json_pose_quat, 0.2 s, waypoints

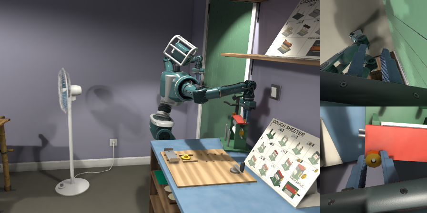R 324 -566 212, 1 0 -100, -1 100 0, 25. L 329 358 318, 0 0 -100, 86 -52 -1, 27. Base. Camera -511 -1954 630, 20 95 -23, 98 -20 4
{"right": {"position": [0.324, -0.566, 0.212], "rotation": [0.007, -0.007, 1.000, -0.002], "gripper": 0.025}, "left": {"position": [0.329, 0.358, 0.318], "rotation": [0.002, -0.871, -0.491, 0.001], "gripper": 0.027}, "base": [0.000, 0.000, 0.000]}

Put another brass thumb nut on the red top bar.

{"right": {"position": [0.323, -0.566, 0.210], "rotation": [0.006, 0.244, 0.970, 0.003], "gripper": 0.012}, "left": {"position": [0.329, 0.358, 0.319]}}
